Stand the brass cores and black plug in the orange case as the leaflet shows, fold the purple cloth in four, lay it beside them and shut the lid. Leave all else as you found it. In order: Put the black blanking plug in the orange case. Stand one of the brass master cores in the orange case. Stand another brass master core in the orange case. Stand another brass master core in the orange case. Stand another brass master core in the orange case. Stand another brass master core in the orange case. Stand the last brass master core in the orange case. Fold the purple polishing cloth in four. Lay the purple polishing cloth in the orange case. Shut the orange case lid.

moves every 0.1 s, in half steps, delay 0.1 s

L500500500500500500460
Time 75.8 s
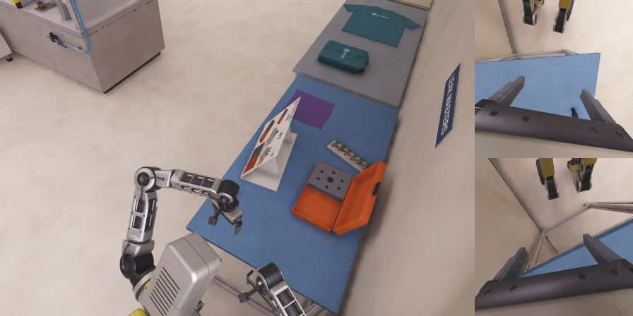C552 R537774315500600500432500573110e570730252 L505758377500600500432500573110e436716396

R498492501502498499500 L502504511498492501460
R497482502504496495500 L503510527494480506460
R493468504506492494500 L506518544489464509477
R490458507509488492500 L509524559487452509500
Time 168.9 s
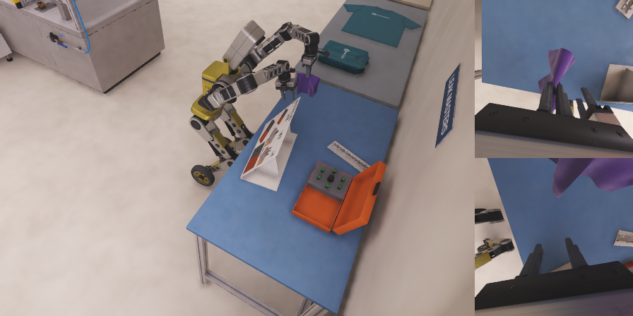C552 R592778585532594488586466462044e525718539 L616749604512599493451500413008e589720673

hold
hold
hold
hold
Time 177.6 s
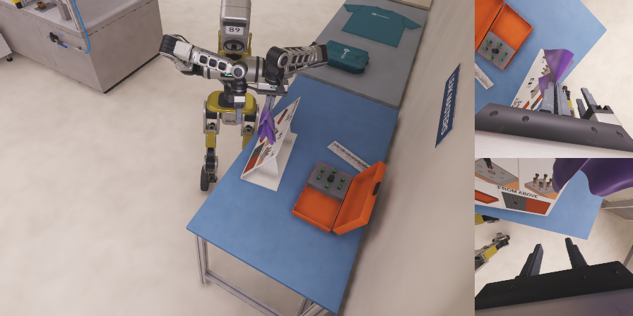C552 R515723479504594466503466406044e444663519 L543695466499599485400500506004e592665520

hold
hold
hold
hold
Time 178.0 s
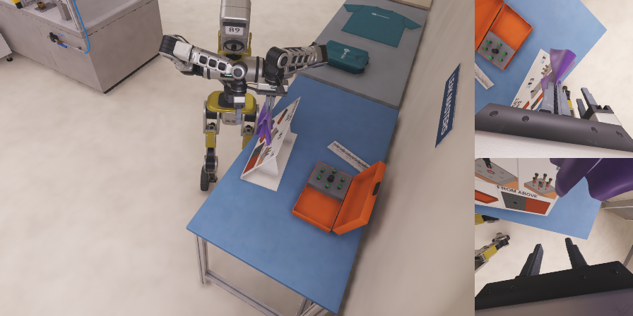C552 R514723479504594466503466406044e444663519 L542695466499599485400500506004e592665520

hold
hold
hold
hold
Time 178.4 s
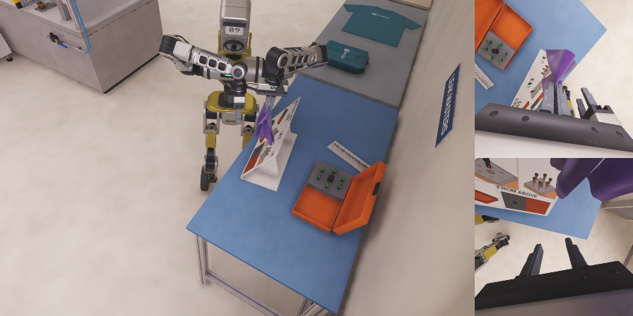C552 R514723479504594466503466406044e444663519 L542695466499599485400500506004e592665520

hold
hold
hold
hold
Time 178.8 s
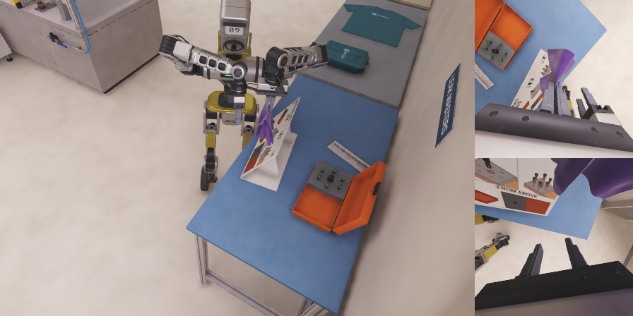C552 R514723479504594466503466406044e444663519 L542695466499599485400500506004e592665520

hold
hold
hold
hold
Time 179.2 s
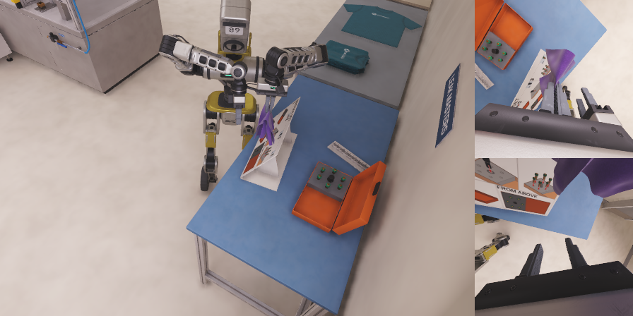C552 R514723479504594466503466406044e444663519 L542695466499599485400500506004e592665520

hold
hold
hold
hold
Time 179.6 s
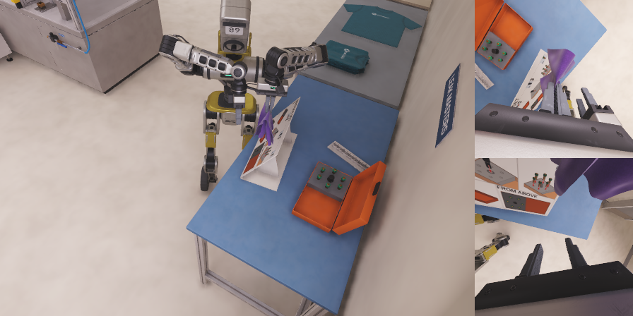C552 R514723479504594466503466406044e444663519 L542695466499599485400500506004e592665520

hold
hold
hold
hold
hold
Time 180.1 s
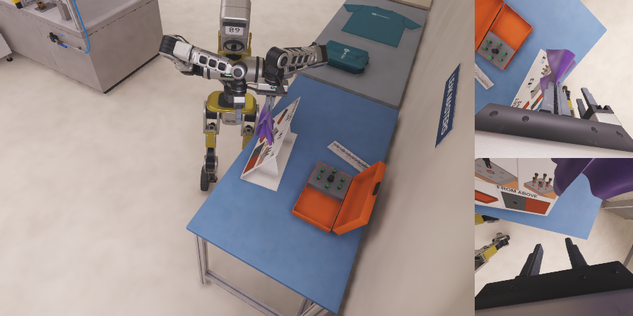C552 R514723479504594466503466406044e444663519 L542695466499599485400500506004e592665520

hold
hold
hold
hold
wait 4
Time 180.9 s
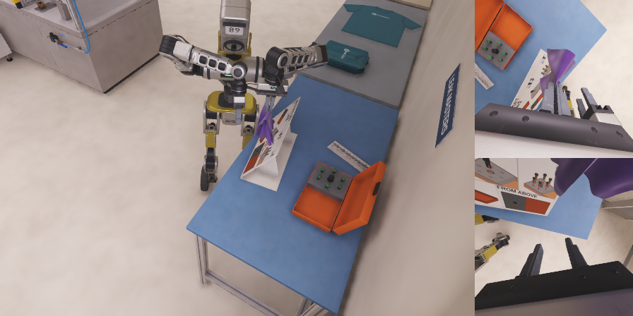C552 R514723479504594466503466406044e444663519 L542695466499599485400500506004e592665520

hold
hold
L524498486499504496500
L553498467501508490500
L579498449500510486500
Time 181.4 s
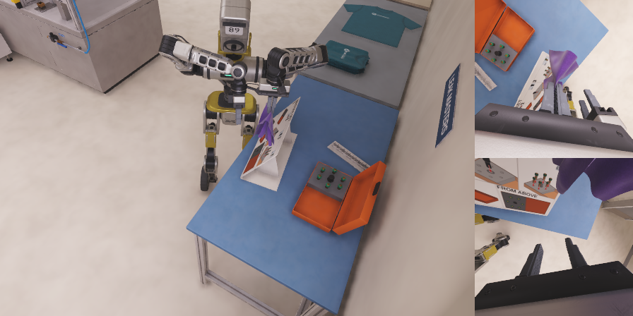C552 R514723479504594466503466406044e444663519 L548694462502599485400504509004e593666519

L594502439497514481500
L599522439497514481500
L594546442497514481500
L582570447498512482500
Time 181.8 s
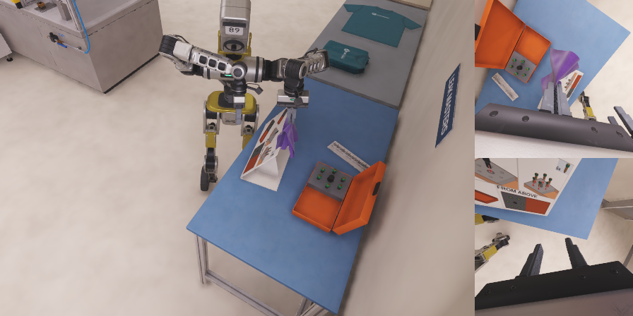C552 R514723479504594466503466406044e444663519 L569699449514598483403517519004e596671516

L573584454499510484500e527532489
L568592457499510484500e525534490
L568592457498510487500e525538488
L568592457498510487500e523540487
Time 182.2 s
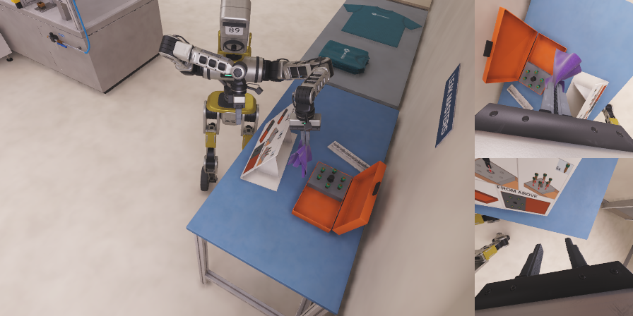C552 R514723479504594466503466406044e444663519 L584719439524595481408528526004e601679514

L568592457498510487500e517540486
L569590456497512485500
L573586454497512485500
L578580450499512484500
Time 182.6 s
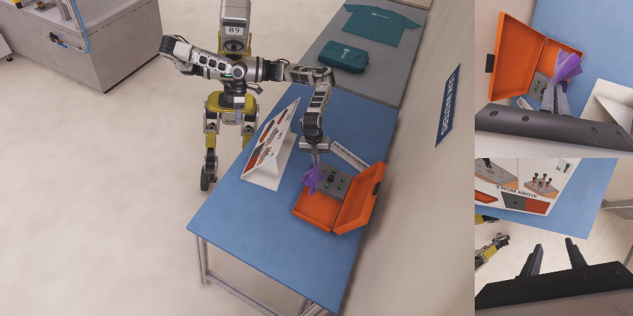C552 R514723479504594466503466406044e444663519 L600739429532592478414538534004e604689510

L581572448499514481500e497554473
L581570445497514481500e491558472
L581570448498512482500
L561568459498510487500
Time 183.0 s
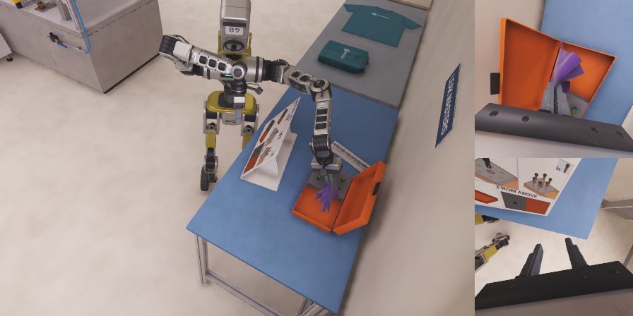C552 R515723479504594466503466406044e444664519 L618756418542587475423549542004e601701503

L542564472
L527554482
L515542487
L507522493
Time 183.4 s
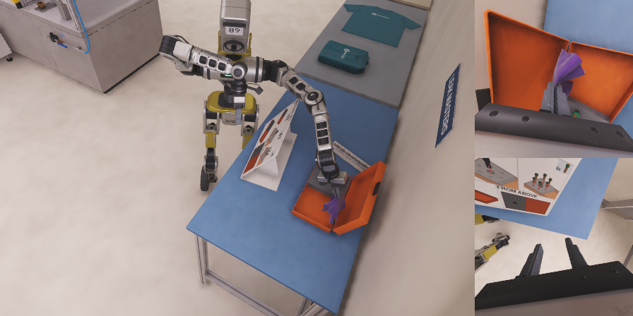C552 R515723479504594466503466406044e444664519 L626768413544586473426551543004e597711500

hold
hold
hold
hold
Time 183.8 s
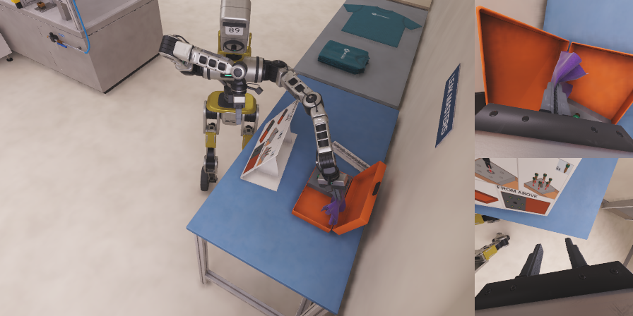C552 R514723479504594466503466406044e444664519 L626769413544586473426552543004e597711499

hold
L498500501
hold
hold
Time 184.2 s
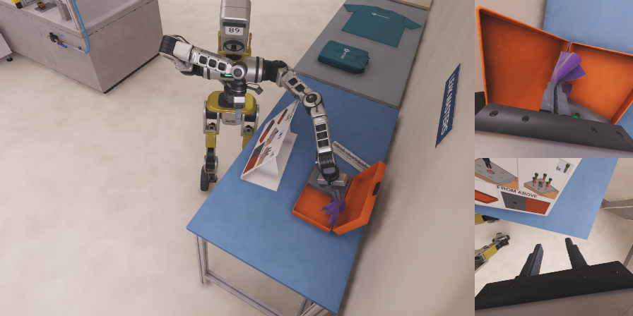C552 R514723479504594466503466406044e444664519 L626769413544586473426551543004e597711499

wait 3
L506504498494498499500
L511508495489492498500
L516510492486488497500
L517512489482486495500
